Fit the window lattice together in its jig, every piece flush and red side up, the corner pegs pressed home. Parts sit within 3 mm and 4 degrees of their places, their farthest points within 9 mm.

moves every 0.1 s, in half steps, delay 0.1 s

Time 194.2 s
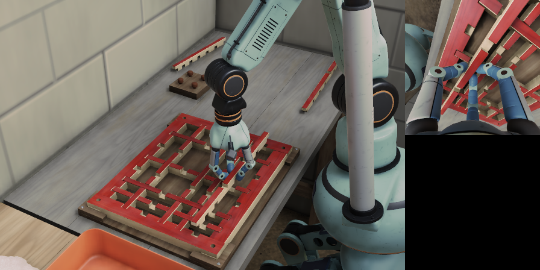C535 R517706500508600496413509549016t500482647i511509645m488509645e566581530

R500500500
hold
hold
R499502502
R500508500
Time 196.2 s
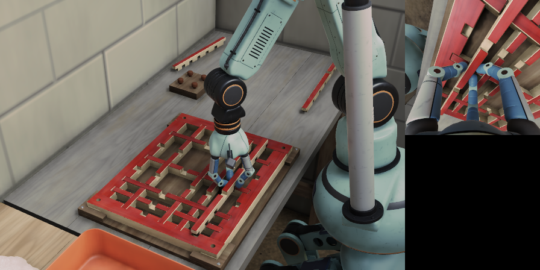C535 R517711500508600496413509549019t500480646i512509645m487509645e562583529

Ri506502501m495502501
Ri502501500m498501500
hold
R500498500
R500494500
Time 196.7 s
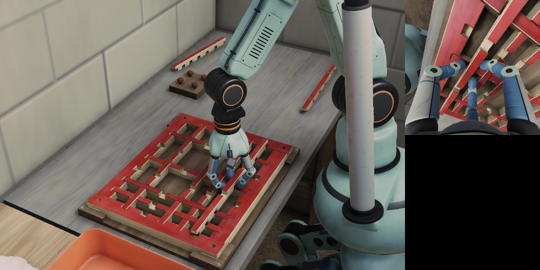C535 R517711500509600496413509549032t500476646i521512647m479512646e562583529

R500488500502498501500
R500482500501500503500
R503478499501500503500
R509476496501500503500
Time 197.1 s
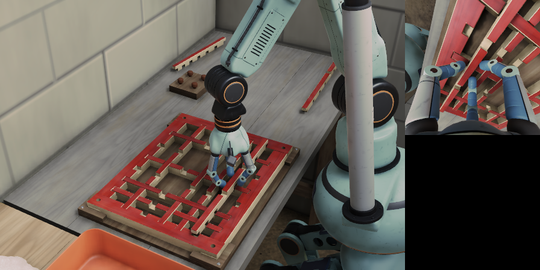C535 R516709500508600497413508549032t500476646i521512646m479512646e564582529

R517482491501500503500
R520492488500502504500
R517500491501502503500
hold
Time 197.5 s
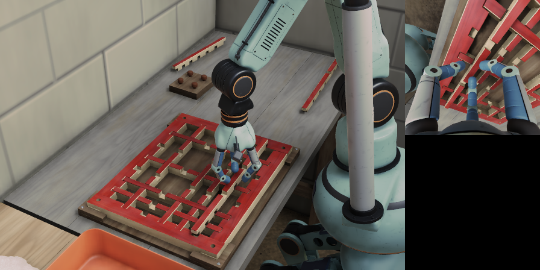C535 R519705498505600497413506549032t500476646i521512646m479512646e569580531

hold
hold
R504500497
R506502497502500501500
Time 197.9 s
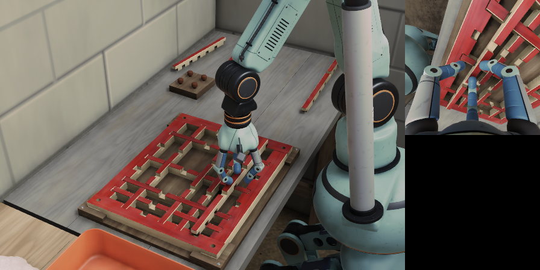C535 R520706498505600498413505550032t500476646i521512646m479512646e569580531

R505508498
R503514499
R500518500
R500520500
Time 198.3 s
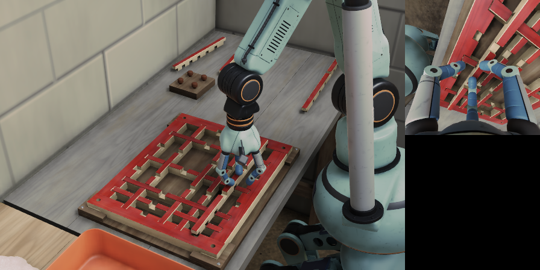C535 R521707497504600498413504550032t500476646i521512646m479512646e569580530

R500520500i500501501m501501501
R500520500
R500518500
R500516500
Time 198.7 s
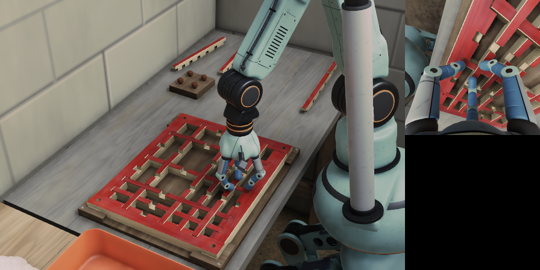C535 R521710497504600498413504550032t500476646i521512646m479512647e566581529

hold
R503514499499500497500
hold
Ri500501501
R503512499
R500504500i499502501
R501494503500500500500m500501501
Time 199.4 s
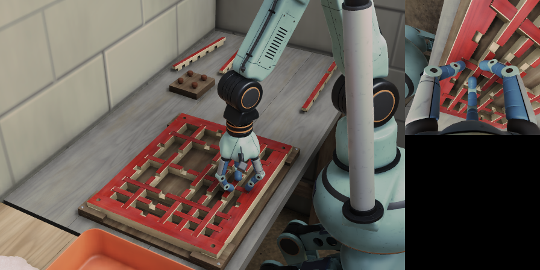C535 R521711497504600499413504550032t500476646i521511646m479512646e565581529

R501472510500504500500i499502501m500501501
R502456524500510500500t500499500i501500500m499501500
R502464549500522500500m499500500
R504480571500532500500
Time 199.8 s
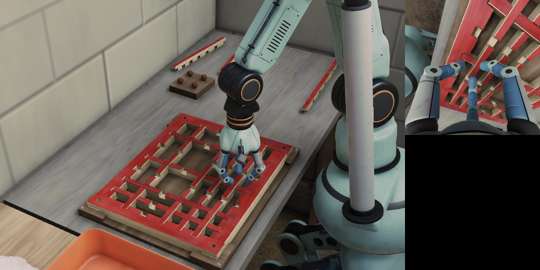C535 R521706500503600499415504553033t500476646i520513647m479512647e571580531

R505492581500536500500
R505498581502538501500
R503500580503538499500
R504500578503538499500
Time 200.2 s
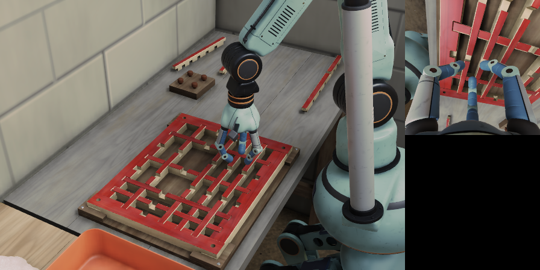C535 R523703516503600497431504573034t500475646i521513647m479512647e579578535

R505500581502538501500
R505500581502538501500
R504502578502538501500
R504500578503538499500
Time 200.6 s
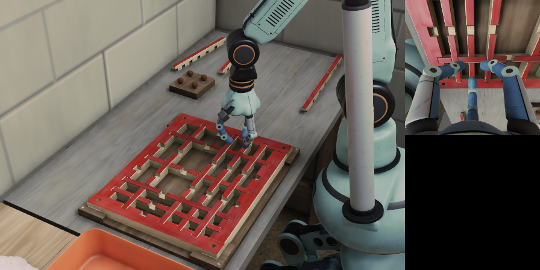C535 R524703533502600497455504589034t500475646i521513647m479512647e583578536

R503500580503538499500
R503500580502536501500
R503500580502536501500
R503500580503538499500
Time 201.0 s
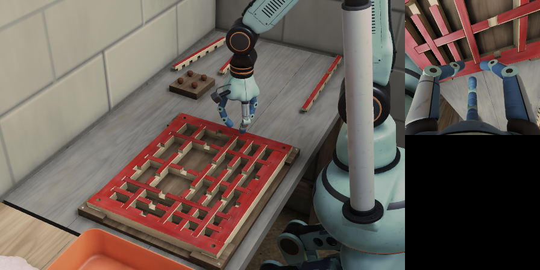C535 R525703550501600496482504598034t500475646i521513647m479512647e582578535

R504500578503538499500
R505500581503538499500
R505500581503538499500
R504502578503538499500
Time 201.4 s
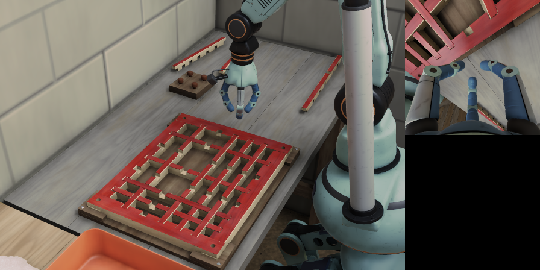C535 R526703565500600497507503600034t500475646i521513647m479512647e578578537

R504500578503538499500
R506500579503538499500
R504500578502538501500
R504500578502538501500
